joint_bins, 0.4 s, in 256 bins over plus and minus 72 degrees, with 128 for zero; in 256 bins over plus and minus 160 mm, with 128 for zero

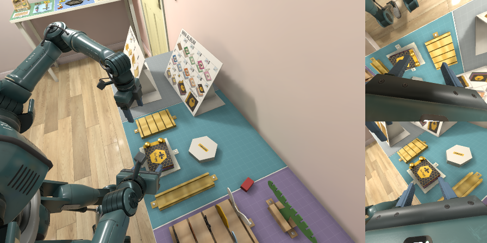R joints 117 56 -128 130 -107 21 23, 422 -87 141, 38 66 -65, 86 -50 0, 60. L joints 113 38 -106 104 -72 85 -156, 444 149 178, 0 -1 -100, 61 79 -1, 80. Torso joints 353. Base. Camera 440 -427 711, 21 63 -75, 92 -39 -7

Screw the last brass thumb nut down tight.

done
